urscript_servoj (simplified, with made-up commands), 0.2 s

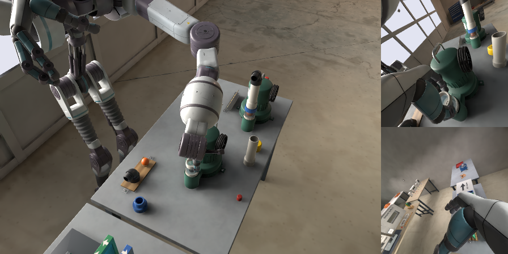R joints 21 121 25 125 -99 70 -25, 619 -372 784, 79 34 -51, 22 -93 -28, 119, tips 21 -14 152, 30 130 154, 6 130 155. L joints 99 6 -107 66 100 -105 -162, 675 -26 140, 0 -1 -100, 73 -69 1, 42, tips 31 -26 153, 35 -86 154, 9 -91 155. Torso joints 514. Base. Camera 1171 -657 1125, -45 55 -70, 77 64 1
right: servoj([0.3735, 2.1188, 0.4444, 2.1754, -1.7276, 1.2203, -0.4333])
right: rq_move(0)
right: set_thumb([0.021, -0.014, 0.152])
right: set_index([0.030, 0.130, 0.154])
right: set_middle([0.006, 0.130, 0.155])
left: servoj([1.7260, 0.1049, -1.8714, 1.1536, 1.7476, -1.8267, -2.8313])
left: rq_move(165)
left: set_thumb([0.031, -0.026, 0.153])
left: set_index([0.035, -0.086, 0.154])
left: set_middle([0.009, -0.091, 0.155])
set_torso([0.514])
set_base([0.000, 0.000, 0.0000])

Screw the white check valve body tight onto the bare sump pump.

right: servoj([0.3747, 2.1177, 0.4439, 2.1757, -1.7275, 1.2208, -0.4340])
left: servoj([1.7265, 0.1032, -1.8714, 1.1574, 1.7473, -1.8254, -2.8283])
left: rq_move(158)
left: set_thumb([0.028, -0.023, 0.153])
left: set_index([0.034, -0.089, 0.154])
left: set_middle([0.009, -0.094, 0.155])
set_base([0.000, 0.000, 0.0003])
